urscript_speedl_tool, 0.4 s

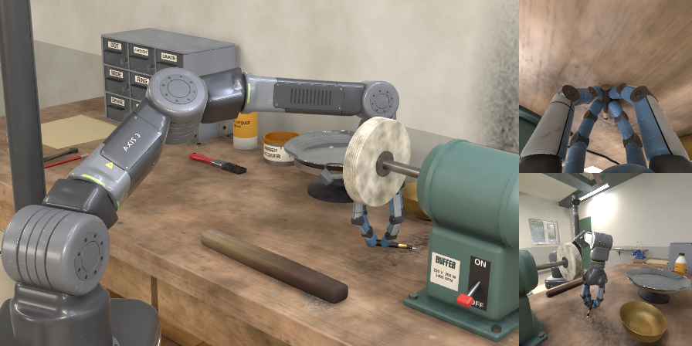R 220 615 1464, 6 98 -19, 82 6 57, 20, tips 0 -18 147, 17 1 146, 0 18 147, -15 -1 147. Camera 632, 0 32 95, 100 0 0

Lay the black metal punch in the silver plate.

speedl(in_tool([0.000, 0.000, 0.000, 0.00, 0.00, 0.00]), a=5)
rq_move(255)
set_thumb([0.000, 0.039, -0.019])
set_index([-0.048, -0.002, -0.031])
set_middle([-0.003, -0.056, -0.033])
set_ring([0.054, -0.001, -0.035])
